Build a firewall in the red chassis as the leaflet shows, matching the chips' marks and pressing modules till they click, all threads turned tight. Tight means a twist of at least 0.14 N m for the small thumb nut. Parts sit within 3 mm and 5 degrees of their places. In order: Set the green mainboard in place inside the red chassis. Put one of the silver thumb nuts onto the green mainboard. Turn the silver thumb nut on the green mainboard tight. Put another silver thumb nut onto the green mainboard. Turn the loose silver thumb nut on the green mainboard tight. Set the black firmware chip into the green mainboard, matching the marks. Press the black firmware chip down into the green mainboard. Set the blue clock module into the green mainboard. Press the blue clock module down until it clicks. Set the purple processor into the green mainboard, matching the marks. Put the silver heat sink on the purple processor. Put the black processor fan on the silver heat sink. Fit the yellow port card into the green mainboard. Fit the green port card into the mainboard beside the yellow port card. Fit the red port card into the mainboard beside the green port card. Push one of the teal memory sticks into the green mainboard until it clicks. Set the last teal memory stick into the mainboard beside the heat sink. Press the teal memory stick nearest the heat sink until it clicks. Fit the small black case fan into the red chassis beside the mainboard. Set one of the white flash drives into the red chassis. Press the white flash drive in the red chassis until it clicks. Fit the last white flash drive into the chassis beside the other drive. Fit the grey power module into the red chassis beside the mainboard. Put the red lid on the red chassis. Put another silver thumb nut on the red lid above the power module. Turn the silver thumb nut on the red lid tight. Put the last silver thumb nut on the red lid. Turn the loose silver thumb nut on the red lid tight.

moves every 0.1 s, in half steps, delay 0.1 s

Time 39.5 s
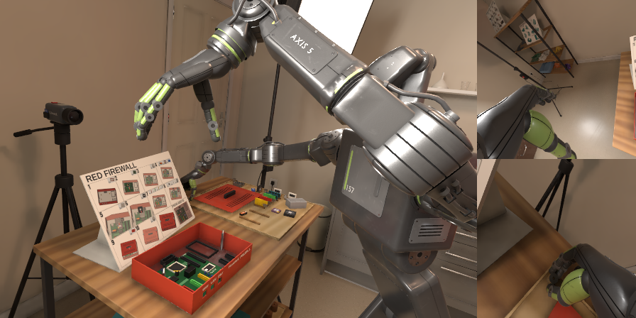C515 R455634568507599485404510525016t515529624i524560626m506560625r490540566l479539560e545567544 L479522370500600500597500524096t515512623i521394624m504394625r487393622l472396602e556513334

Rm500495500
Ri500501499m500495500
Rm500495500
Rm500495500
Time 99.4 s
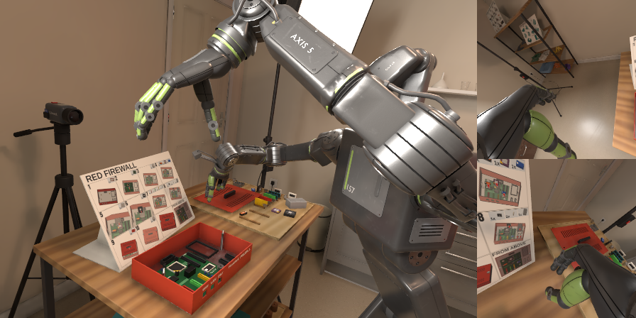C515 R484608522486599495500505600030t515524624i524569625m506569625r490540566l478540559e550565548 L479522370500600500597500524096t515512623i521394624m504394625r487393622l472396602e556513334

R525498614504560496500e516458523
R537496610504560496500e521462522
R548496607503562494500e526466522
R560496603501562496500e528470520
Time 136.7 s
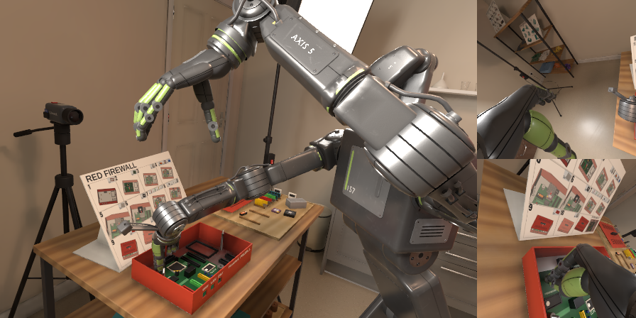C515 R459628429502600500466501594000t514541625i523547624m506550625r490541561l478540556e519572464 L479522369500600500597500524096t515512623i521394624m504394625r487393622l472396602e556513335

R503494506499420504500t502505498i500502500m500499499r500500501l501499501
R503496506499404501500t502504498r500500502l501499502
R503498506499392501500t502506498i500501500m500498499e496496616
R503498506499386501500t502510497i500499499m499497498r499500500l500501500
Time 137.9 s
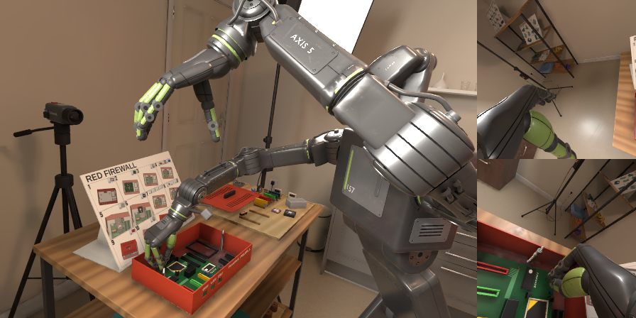C515 R459628431501600500435501424000t514541625i523547625m506550625r490541562l478540557e519567510 L479522370500600500597500524096t515512623i521394624m504394625r487393622l472396602e556513334

R497496500497432500500t501503499l501500501
R499496501499432501500r500500501l500500501
R500498500499432501500
R500498497499430501500
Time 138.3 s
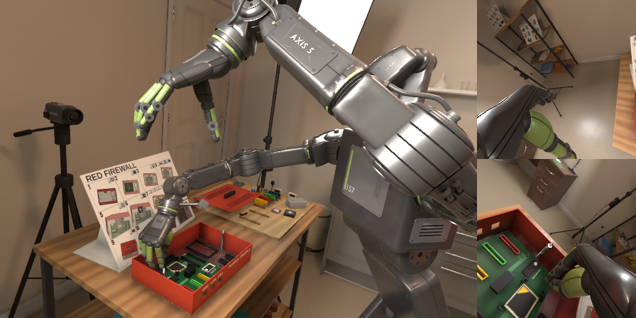C515 R458628431501600499480499402000t514540624i523547625m506550625r490541564l479539558e517569501 L479522370500600500597500524096t515512623i521394624m504394625r487393622l472396602e556513334

R500496497499430501500t501504499
R501496499500452500500
R504496498500480500500
R503498503501496501500t501503499
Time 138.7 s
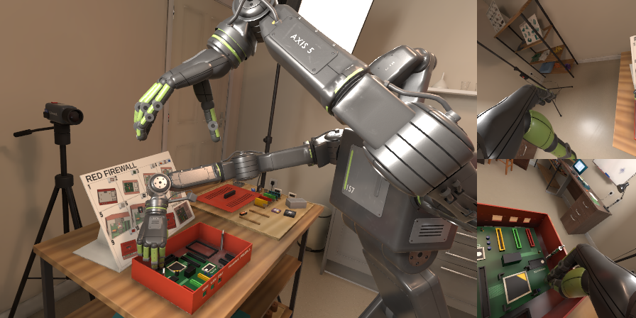C515 R458628430501600498520498402000t514540624i523547625m506550625r490541564l479539558e515567487 L479522369500600500597500524096t515512623i521394624m504394625r487393622l472396602e556512334

R504498504i501503501
hold
Rt501504499
Rm500499499
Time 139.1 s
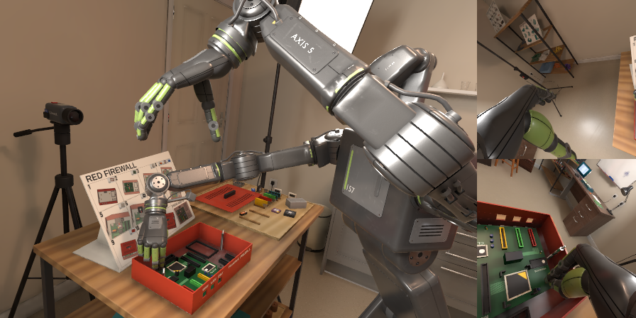C515 R458628431501600498521498402000t514541624i524548625m506550625r490541564l479539558e515567488 L480522370500600500597500524096t515512623i521394624m504394625r487393622l472396602e556512334

Ri500502500r500500499l500500499
hold
R506496500
Ri501502500
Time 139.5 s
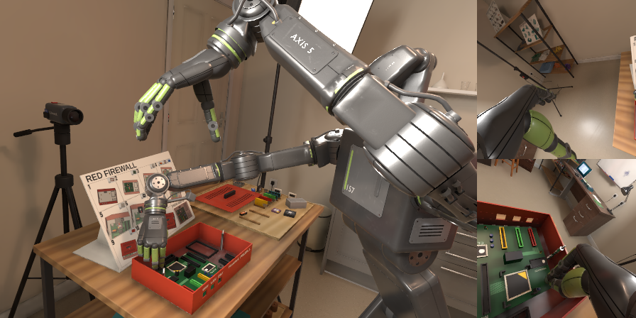C515 R458628431501600499521499402000t514541624i523548625m506550625r490541563l478539557e515567488 L479522370500600500597500524096t515512623i521394624m504394625r487393622l472396602e556512334

Ri501502500
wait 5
Rt500503499
hold
R504504501
R504512501
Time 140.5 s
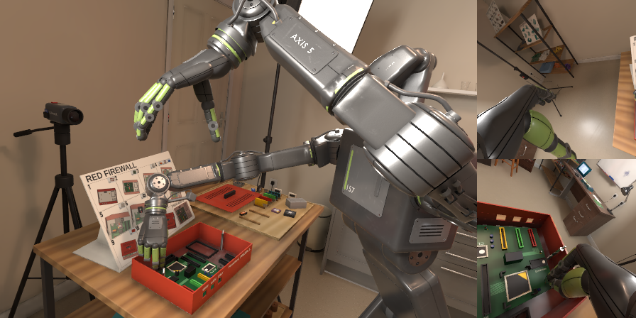C515 R458628431501600499521499402000t514540624i523547625m506550625r490541563l478539557e515567488 L479522370500600500597500524096t515512623i521394624m504394625r487393622l472396602e556512334

R504512501500518500500t501504499
R503512503503548500500t501508498i500501500m500498500e511514562
R504512504501566499500t502511496i500500499m500497499r500501498l501501498e516510580
R506512505501570499500t502510497i500501500r500500497
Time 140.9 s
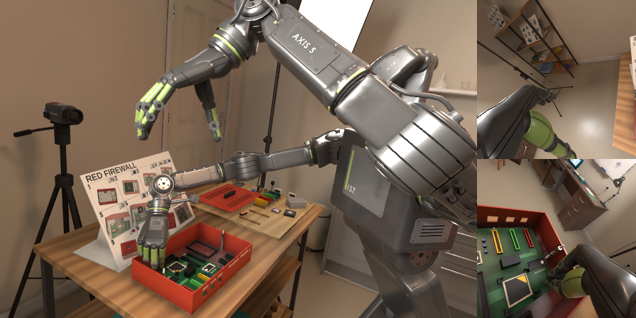C515 R458628430500600499499499400000t513540625i523546624m506549624r490541563l478539557e517569499 L480522369500600500597500524096t515512623i521394624m504394625r487393622l472396602e556513334

R506512505501570499500t502509497m500498499r500500497l501501498
R507512504499568499500t502510497i499500499m500497499r500501498l500501498
R507512504499566499500r500501498
R509512503501566499500t502511496l500500498e506502517
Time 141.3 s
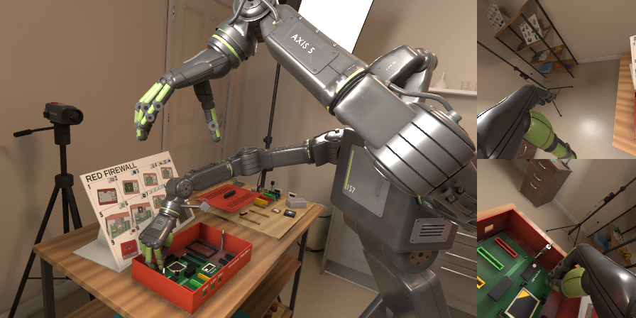C515 R458628431500600498450498413000t513541624i523546624m506549624r490542560l479541554e519567509 L480522370500600500597500524096t515512623i521394624m504394625r487393622l472396602e556513334

R509512503503568497500t503512496i500499499r499501498e506512503
R510512501500568497500l500500499
R508512500500574497500t503513496m499496499l500501499
R508512500501588499500t502511497m499497499r500500499
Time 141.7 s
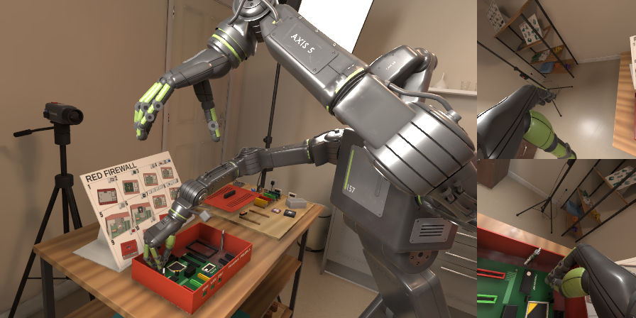C515 R458628431500600498415499448000t514541624i523546624m507549624r490543558l478541552e520570508 L480522370500600500597500524096t515512623i521394624m504394625r487393622l472396602e556513334

R507512498501602499500t502510497i500500499e493530437
R506512497501612499500t502509498r500500501l501500500e491526413
R506510497501616499500i500501500m500498500l501499501e492522394
R506510497501618499500t503508497r500499502e497516380
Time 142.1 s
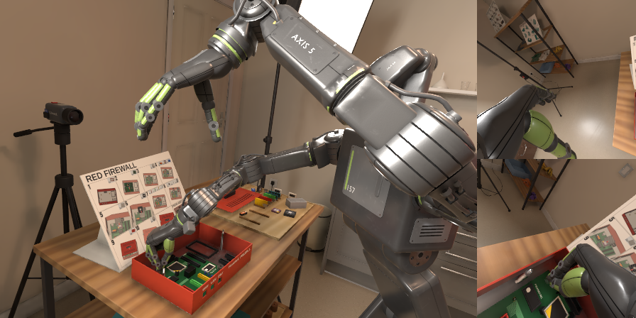C515 R459628430500600499402500522000t513541625i523546624m506549624r490542558l478542552e518574492 L480522370500600500597500524096t515512623i521394624m504394625r487393622l472396602e556513335

R504510496501614499500t502507498r500499502l500499502e504508372
R504510496501598499500i500501500r500499502l500499502e510498381
R503510497500582497500t502509497e512488393
R503510497500572497500e513472398
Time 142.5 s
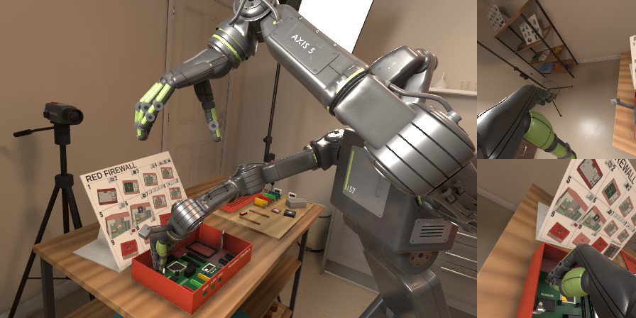C515 R459629430500600499446501584000t513541625i523547624m506549624r490541560l478540554e519573468 L480522370500600500597500524096t515512623i521394624m504394625r487393622l472396602e556513335

R506504497500546500500
R506496497500514500500i500500499
R504494501500474500500t502509497m500497499r500500499l500501499
R504496504499442501500r500501499
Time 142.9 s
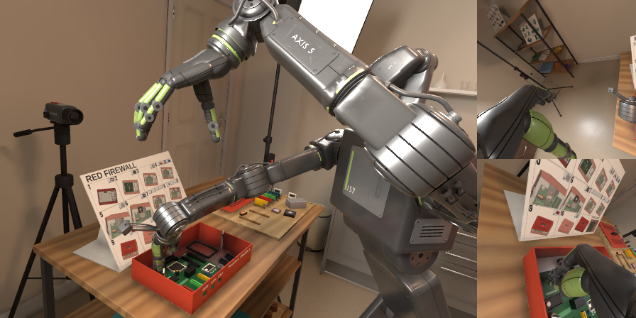C515 R459628429501600499467501595000t513542624i523547624m506550625r490541560l478540555e519571463 L479522369500600500597500524096t515512623i521394624m504394625r487393622l472396602e556513335

R506498505499424501500t502508498
R506496505499408501500l501500500e490506605
R504498504499394501500t502507498m500497499r500499501l501500501e494494615
R502498504499386499500t502506498i500501500m500498499l501499501
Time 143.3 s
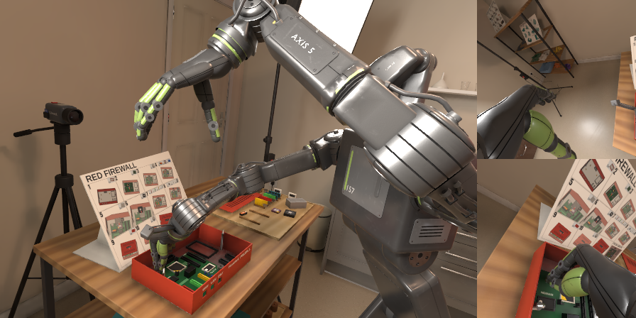C515 R459628430500600500418500558000t513541625i523547624m506550625r490542559l478541554e517574487 L480522369500600500597500524096t515512623i521394624m504394625r487393622l472396602e556512334

R502498504499384499500r500499502l500499502
R502498504497386500500t502503499i501502501m500499500e508478592
R502496504497388500500t502504499r500500502l500500502e504464575
R500496503497404500500t502506498i500501500m500499500r500500502
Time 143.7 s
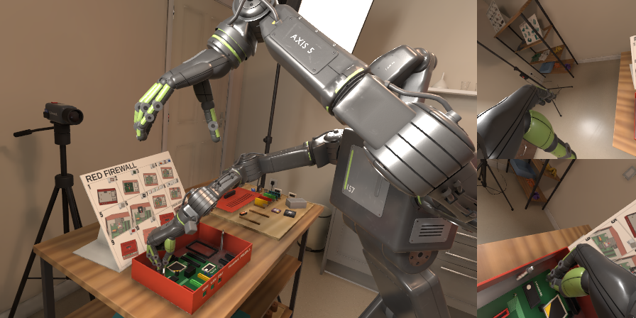C515 R460628430501600500403501476000t514541625i523548625m506550625r490541561l478540556e519568506 L480522370500600500597500524096t515512623i521394624m504394625r487393622l472396602e556513334

R497498503496422502500t501508498i499498499m500497499r500500501
R497498500497432500500r500500499l501500499
R497498503499434501500t501510497m499496498r500500498l501500498
R497498500497434500500t501508497m499497498r500500497
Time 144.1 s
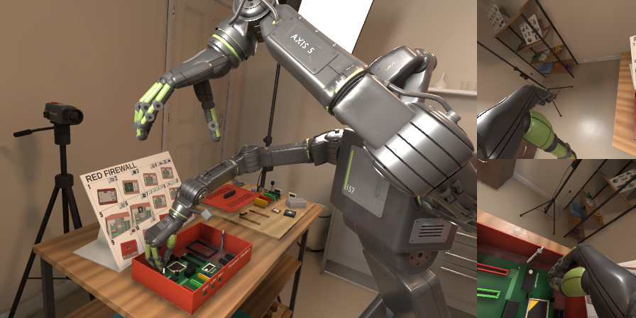C515 R459628431501600500433501426000t514542625i523549625m507550625r490541562l479540556e519565510 L479522370500600500597500524096t515512623i521394624m504394625r487393622l472396602e556513334

R497498500497434500500t501507497i499498499e491502472
R497498500499434501500m500497499r500501499l500501499
R499498501500432503500t501504499i500499500m500499500
R501498499500428500500m500498499
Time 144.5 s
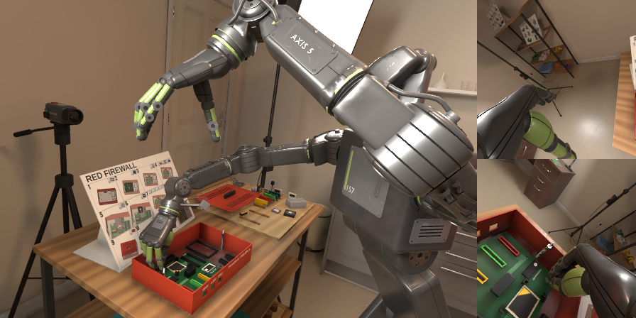C515 R458628431501600499476499403000t514542624i523550625m506550625r490541560l479540554e517567503 L479522370500600500597500524096t515512623i521394624m504394625r487393622l472396602e556513335

R501498499500426500500t501503499m500499499r500500501l500500501
R503502497499446501500t501503499l500499502
R504510498499476501500r500499502
R503514503501512501500r500499502
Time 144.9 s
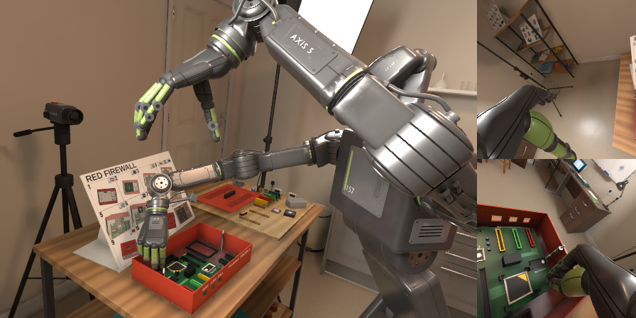C515 R458628430501600498520498402000t514541625i523548625m506550625r490541561l478540555e515567489 L479522369500600500597500524096t515512623i521394624m504394625r487393622l472396602e556513335

R503514506503544500500t501506498m500499500e509508555
R503512506503564500500t502510497i499499499m500497499r500500499e511502576
R504514504503570500500t502511497i499498499r500501498l500501498
R504514504503566500500t502513496i498494498m500495498r500500497l501501498
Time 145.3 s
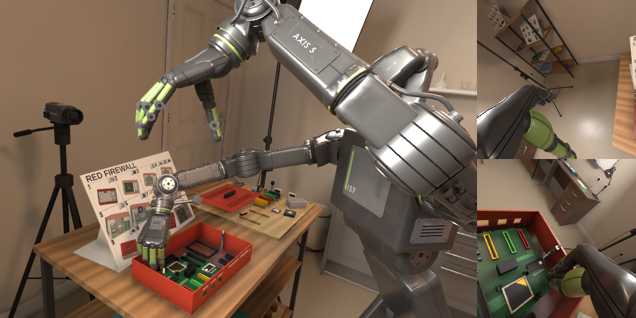C515 R458628430501600498487498401000t514541624i523548625m506550625r490541562l478540556e517566502 L480522370500600500597500524096t515512623i521394624m504394625r487393622l472396602e556513334

R504514504501564499500r500500497l501501498
R506514505501564499500r500500497l500501498
R507514504500562500500m499495498l500501498
R507514504500562500500r500501498l500501498
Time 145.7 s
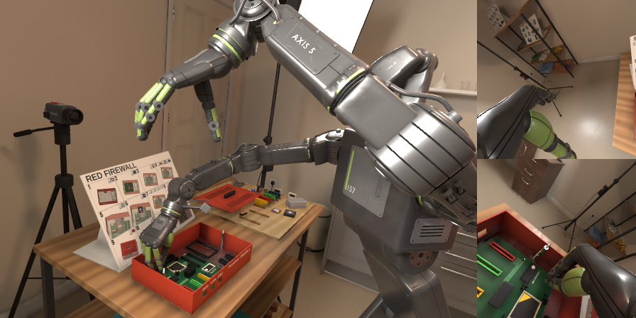C515 R458628430501600499443499418000t514542625i523548625m507549625r490541558l478541553e517563509 L480522369500600500597500524096t515512623i521394624m504394625r487393622l472396602e556513335

R509514503501562499500
R509512503501562499500r499501498l500500499
R507512501501570499500r499501499l500500499
R507512501501586499500e494522459
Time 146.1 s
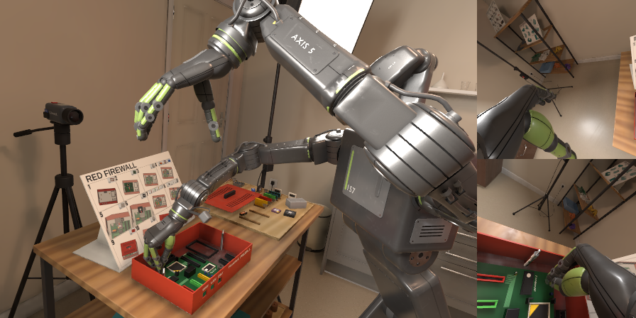C515 R458628430500600499412500452000t514542625i523548625m506549625r490542556l478542551e517564507 L480522370500600500597500524096t515512623i521394624m504394625r487393622l472396602e556513335

R508512500501598499500i499494498e491522439
R507512498501608499500e491526415
R507512498501614499500e495526397
R506512497500616500500e499522381
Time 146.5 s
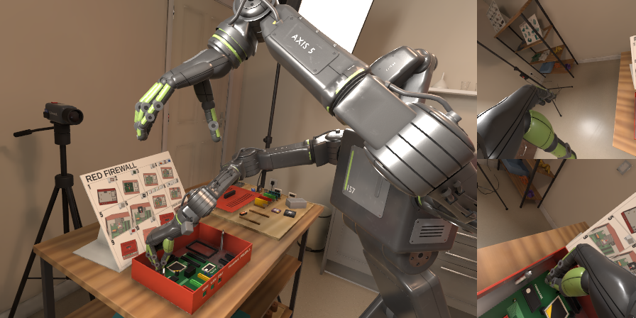C515 R459628430501600499403501525000t514542625i524546624m506549624r490542556l478542551e515568491 L480522370500600500597500524096t515512623i521394624m504394625r487393622l472396602e556513335

R506510497500612500500e505518377
R506510497500596500500e510508386
R504510496500580500500
R504510496500570500500
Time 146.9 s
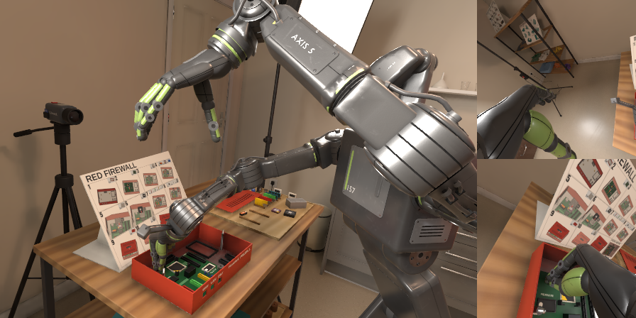C515 R459629430501600499447501585000t514542625i524546624m506549624r490542556l478542551e517569468 L480522369500600500597500524096t515512623i521394624m504394625r487393622l472396602e556513335

R506510497500542500500
hold
R506510497499502501500t501503499i499503501m500500501r500499503l501499503
Rr500499505l501498504
